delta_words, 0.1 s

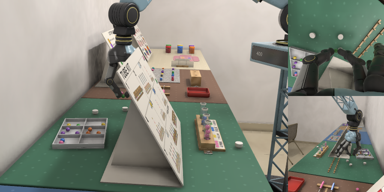R -72 314 1173, -1 100 1, 95 1 33, 9, tips 0 -17 176, 30 116 164, 0 15 178, -30 115 164. Base. Camera 402, 0 27 96, 100 -1 0

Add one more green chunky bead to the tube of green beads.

R right 47 up 39 away 14 tipaway 0 close 9t500502499i500500500m500497499r500500500 B500500500
